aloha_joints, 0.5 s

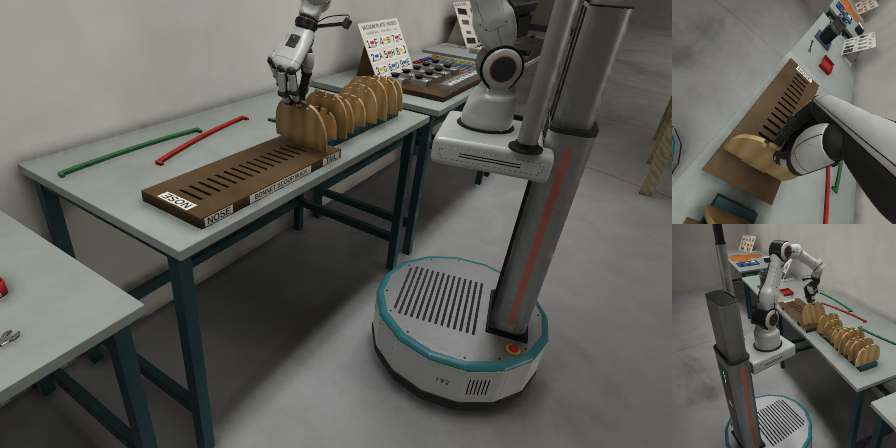R joints -14 20 100 -139 -56 115, 594 203 991, 3 -24 -97, 23 95 -22, 2, tips 21 55 177, 33 78 178, 9 78 178, -14 61 79, -31 60 72. Torso joints 537. Base. Camera 26 1444 1381, 28 -81 -51, -93 -36 6
[-0.249, 0.347, 1.744, -2.419, -0.979, 2.009, 0.02, 0.021, 0.055, 0.177, 0.033, 0.078, 0.178, 0.009, 0.078, 0.178, -0.014, 0.061, 0.079, -0.031, 0.060, 0.072, 0.537, 0.000, 0.000, 0.000]

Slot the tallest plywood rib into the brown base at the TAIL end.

[-0.189, 0.347, 1.762, -2.303, -1.013, 1.906, 0.00, 0.021, 0.070, 0.172, 0.032, 0.070, 0.175, 0.008, 0.069, 0.174, -0.015, 0.060, 0.080, -0.030, 0.059, 0.073, 0.537, 0.000, 0.000, 0.000]
